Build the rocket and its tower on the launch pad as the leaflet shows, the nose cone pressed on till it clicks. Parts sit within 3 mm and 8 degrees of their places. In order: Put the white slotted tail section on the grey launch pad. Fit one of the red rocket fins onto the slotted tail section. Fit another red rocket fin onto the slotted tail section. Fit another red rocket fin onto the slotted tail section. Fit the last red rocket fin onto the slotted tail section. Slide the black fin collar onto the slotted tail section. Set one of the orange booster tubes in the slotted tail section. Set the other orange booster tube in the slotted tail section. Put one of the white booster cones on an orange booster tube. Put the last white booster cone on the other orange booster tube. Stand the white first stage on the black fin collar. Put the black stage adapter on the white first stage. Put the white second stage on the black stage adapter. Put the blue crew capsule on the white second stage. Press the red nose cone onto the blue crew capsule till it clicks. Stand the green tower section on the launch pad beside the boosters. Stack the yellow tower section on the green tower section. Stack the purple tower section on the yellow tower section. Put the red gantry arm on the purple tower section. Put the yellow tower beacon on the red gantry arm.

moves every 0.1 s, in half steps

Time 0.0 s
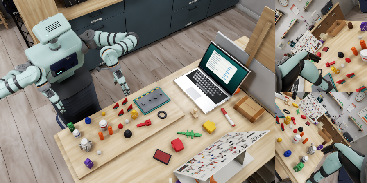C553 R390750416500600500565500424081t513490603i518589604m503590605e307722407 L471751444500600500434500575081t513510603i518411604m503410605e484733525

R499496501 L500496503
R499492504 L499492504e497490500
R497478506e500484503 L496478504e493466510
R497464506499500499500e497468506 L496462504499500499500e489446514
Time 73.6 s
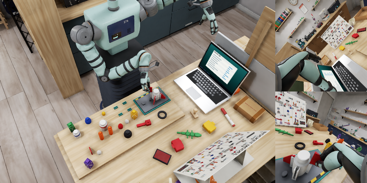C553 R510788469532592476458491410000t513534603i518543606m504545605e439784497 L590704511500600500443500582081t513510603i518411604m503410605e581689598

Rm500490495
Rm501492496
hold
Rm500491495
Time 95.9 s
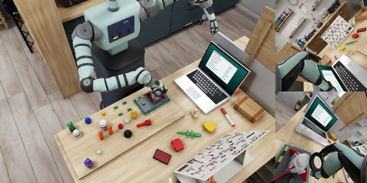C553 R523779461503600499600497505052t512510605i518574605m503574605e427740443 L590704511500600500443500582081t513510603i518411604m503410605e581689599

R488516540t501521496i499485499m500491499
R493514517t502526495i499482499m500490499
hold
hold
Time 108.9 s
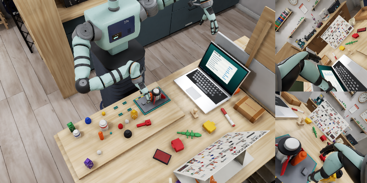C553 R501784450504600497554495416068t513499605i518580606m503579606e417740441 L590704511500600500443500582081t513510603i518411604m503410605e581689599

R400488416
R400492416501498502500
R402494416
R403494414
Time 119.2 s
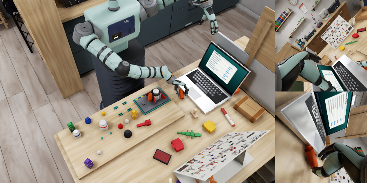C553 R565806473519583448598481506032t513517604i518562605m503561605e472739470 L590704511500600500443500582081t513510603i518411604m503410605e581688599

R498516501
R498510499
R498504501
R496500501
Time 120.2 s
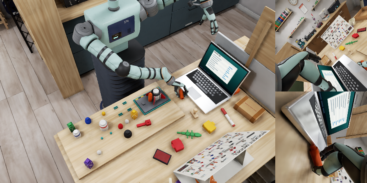C553 R565809473520583448598481506024t513521604i518557606m503557605e472741472 L590704511500600500443500582081t513510603i518411604m503410605e581688599

Rt500504500i500494500m500495500
Rt500503499i500497499m500501500
Rt501508498i500494498m500499499
Rt501513497i499491497m500497499
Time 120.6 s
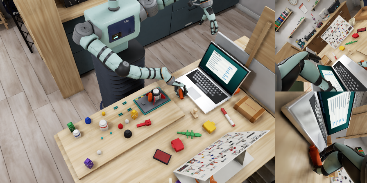C553 R565809473520583448598481506020t512522604i518554606m503554605e472741471 L590704511500600500443500582081t513510603i518411604m503410605e581688599

Rt501513497i499491497m500497499
Rt502514496i499490497m500496499
Ri500489497
hold
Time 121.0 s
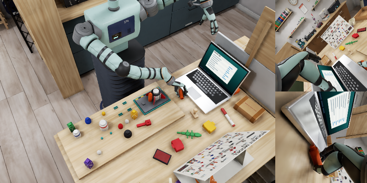C553 R565809473520583448598481506018t513523604i517554606m503553605e472741472 L590704511500600500443500582081t513510603i518411604m503410605e581688599

hold
hold
R498492501
R498486501
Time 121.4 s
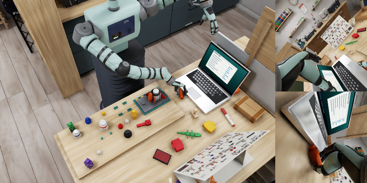C553 R565809473520583448598481506018t513523604i518554606m503553605e472741471 L590704511500600500443500582081t513510603i518411604m503410605e581688599

R498480499
R496476499
R492470498
R492468498
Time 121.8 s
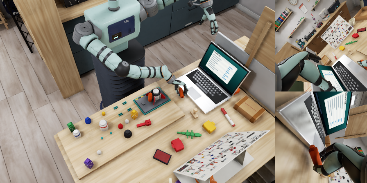C553 R564804473520583448598480506018t513523604i518554606m503553605e471738469 L590704511500600500443500582081t513510603i518411604m503410605e581688599

R492474498
R494482498
hold
hold
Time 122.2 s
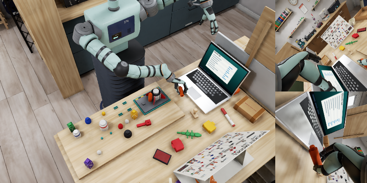C553 R564801472520583448598481506018t513523604i518554606m503553605e470736467 L590704511500600500443500582081t513510603i518411604m503410605e581688599

hold
R494488498
R493480496502502501500
R490474491508506500500
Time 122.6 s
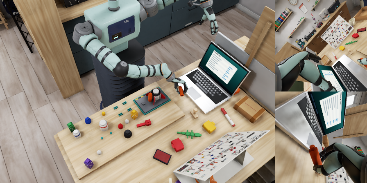C553 R563798471519584449598481504018t513523604i518554606m503553605e470735466 L590704511500600500443500582081t513510603i518411604m503410605e581688599

R486472485515510500500
R480474477522516503500
R478478470529524502500
R478484470532528499500
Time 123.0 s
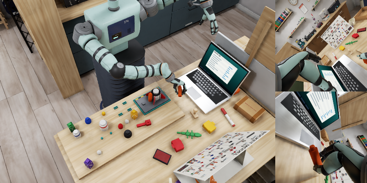C553 R559794466511592463598483486018t513523604i518554606m503553605e466732460 L590704511500600500443500582081t513510603i518411604m503410605e581688599

R478488470534528498500
R478490470535528496500e479496479
R478490470533528493500
R476492470534528491500
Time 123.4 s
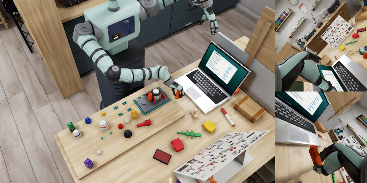C553 R555792460510599487591486461018t513523604i518554606m503553605e461732455 L590704511500600500443500582081t513510603i518411604m503410605e581689599

R474494469534528489500
R473496471533530487500
R473498471532530485500
R473498471530528482500
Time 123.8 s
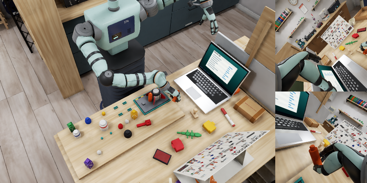C553 R550792454519598509579490439018t513523604i518554606m503553605e452736451 L590704511500600500443500582081t513510603i518411604m503410605e581689599

R475500472529528481500
R475500474527528479500
R473502473525528478500
R473502473526528476500
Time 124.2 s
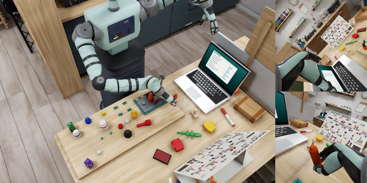C553 R545793448538590523562494422018t513523604i518554606m503553605e442742448 L590704511500600500443500582081t513510603i518411604m503410605e581689599

R475504474525528474500e456536501
R476506476521526473500
R475506478518526474500
R475506480517526472500
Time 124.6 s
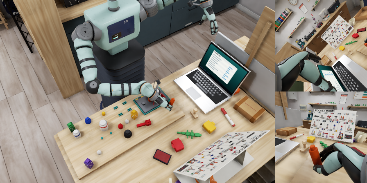C553 R541794443559576527544497410018t513523604i518554606m503553605e432751449 L590704511500600500443500582081t513510603i518411604m503410605e581689599

R475510478515526471500
R475512478512526472500
R475516478510524474500
R479518481509520478500
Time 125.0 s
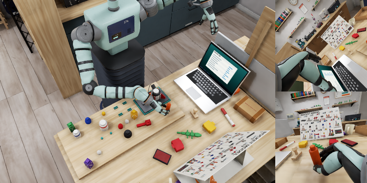C553 R536797437577560521526500403018t513523604i518554606m503553605e423764457 L590704511500600500443500582081t513510603i518411604m503410605e581689599

R482518484505514483500
R488516490503510489500
R491514495502506492500
R494508498
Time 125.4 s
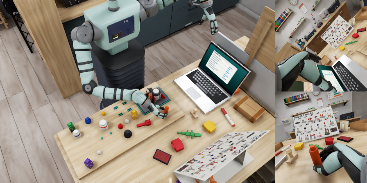C553 R534801435583553517520501402018t513523604i518554606m503553605e421770463 L590704511500600500443500582081t513510603i518411604m503410605e581689599

R498502501501502498500
hold
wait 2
R496496499
R496498499
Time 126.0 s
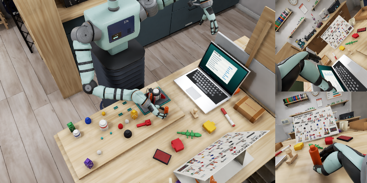C553 R534801435583553517519501402018t513523604i518554606m503553605e421771463 L590704511500600500443500582081t513510603i518411604m503410605e581689599

R498502501498500501500e502496494
R498504501
R498506501
R498504501
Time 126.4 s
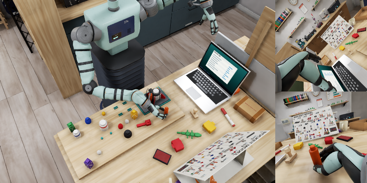C553 R534803435583553516519500402018t513523604i518554606m503553605e421771463 L590704511500600500443500582081t513510603i518411604m503410605e581689599

R498500501
hold
hold
Rt501510498i499492498m501497499
Rt500503499i500497499m500499499
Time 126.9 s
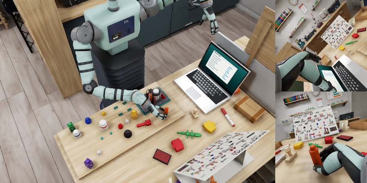C553 R534803435583553516519500402018t513523604i518554606m503553605e421771463 L590704511500600500443500582081t513510603i518411604m503410605e581689599

Rt500499500i500501500m500501500
Rt500499500
Rt500499500i500502500m500502500
Rt500498500i500502500m500503500
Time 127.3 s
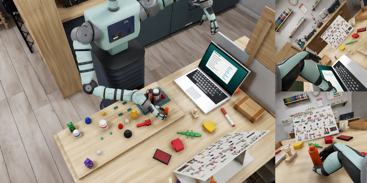C553 R535803435583553516519500402022t512521604i518556606m503555605e421771463 L590704511500600500443500582081t513510603i518411604m503410605e581689599

R498492501t500495500i500507500m500507500
R498480501t500489500i500512499m500511500
R498464499499498502500t500485500i500515499m500515500
R498450499499494510500t500483500i500517499m500517500
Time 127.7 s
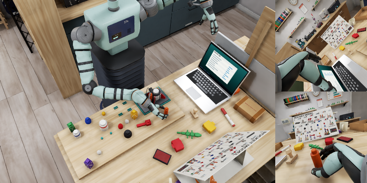C553 R535798435582555517520500402048t512509605i518569605m503569605e421767459 L590704511500600500443500582081t513510603i518411604m503410605e581689599

R500444500496488520500m500513500
R502456501491478531500
R502472501487472538500i499502500e525410439
R502478499483472541500e533408447
